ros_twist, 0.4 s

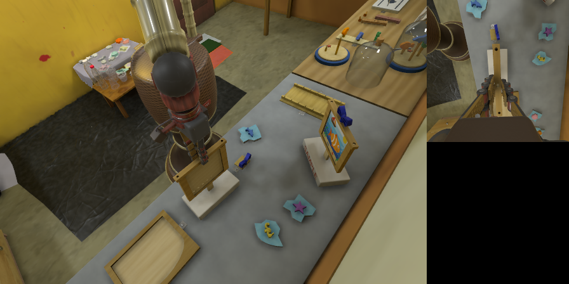R 531 -318 1042, 0 0 -100, 99 -12 0, 15. Base. Camera 853 -519 1577, -48 38 -79, 74 66 -13

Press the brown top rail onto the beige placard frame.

twist: {linear: {x: 0.001, y: 0.000, z: -0.003}, angular: {x: 0.00, y: 0.00, z: 0.00}}
gripper: {position: 0.000}
cmd_vel: {linear: {x: 0.000, y: 0.000}, angular: {z: 0.000}}
